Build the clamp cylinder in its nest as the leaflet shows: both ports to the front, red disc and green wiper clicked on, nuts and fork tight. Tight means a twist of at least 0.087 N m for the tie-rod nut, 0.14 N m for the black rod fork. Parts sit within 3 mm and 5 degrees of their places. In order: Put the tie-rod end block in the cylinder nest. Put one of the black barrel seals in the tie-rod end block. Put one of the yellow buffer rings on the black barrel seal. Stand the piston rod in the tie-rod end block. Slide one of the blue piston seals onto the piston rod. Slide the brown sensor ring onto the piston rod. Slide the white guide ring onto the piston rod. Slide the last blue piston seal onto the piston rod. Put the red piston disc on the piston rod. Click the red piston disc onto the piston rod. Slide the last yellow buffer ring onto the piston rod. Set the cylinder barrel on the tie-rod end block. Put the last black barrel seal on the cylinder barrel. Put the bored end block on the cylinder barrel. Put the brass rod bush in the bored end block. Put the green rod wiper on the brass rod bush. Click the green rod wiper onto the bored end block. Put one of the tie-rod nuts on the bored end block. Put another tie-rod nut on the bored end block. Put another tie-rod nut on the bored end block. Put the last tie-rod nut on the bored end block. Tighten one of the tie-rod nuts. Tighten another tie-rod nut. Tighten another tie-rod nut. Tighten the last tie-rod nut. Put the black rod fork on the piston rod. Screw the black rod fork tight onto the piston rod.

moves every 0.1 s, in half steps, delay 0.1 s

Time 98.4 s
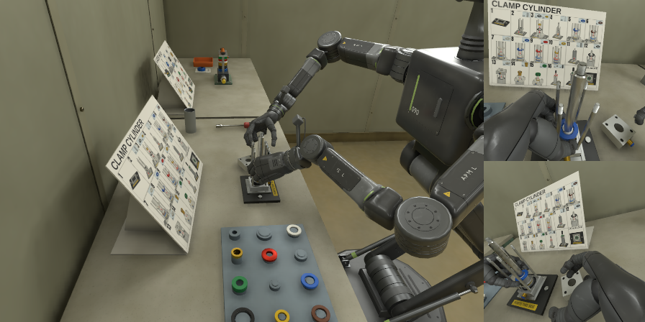C532 R517630493507553416400500492060t515509624i524584625m506584625r490540566l478539559e588564578 L512633453481575563596500528023t515481625i515429626m506457572r490459565l478460558e586604361

L501506498502500501500
L501516498
L503520499503500499500l500500501
L502518501i500501500
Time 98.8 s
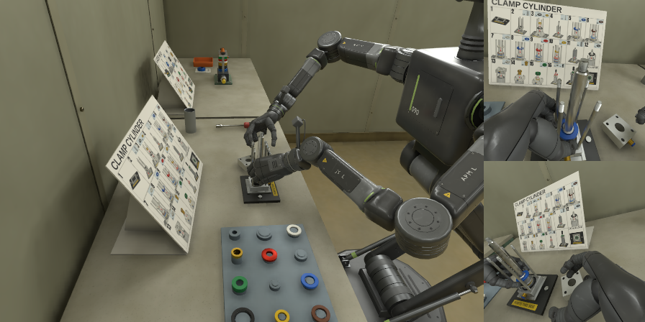C532 R517630493507553416400500492060t515509624i524584625m506584625r490540566l478539559e588564578 L512635453481575564596500528023t515481625i515429626m506457572r490459565l478460558e587605361

L503510499t500499500l501500500
L503504499t500501500i500499500l500500499
Lt500502500i500499500
Lt500503500i500498500
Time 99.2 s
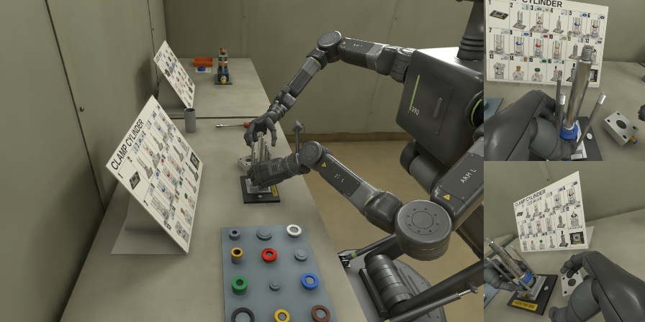C532 R517630493507553416400500492060t515509624i524584625m506584625r490540566l478539559e588564578 L512637453482574564596500528023t515481625i515428626m506457572r490459565l479460558e587606362

Lt500503500i500497500
Lt500505500i500493500l500500501
Lt500507500i500491500m500500501
Lt500505500r500500501l501500501
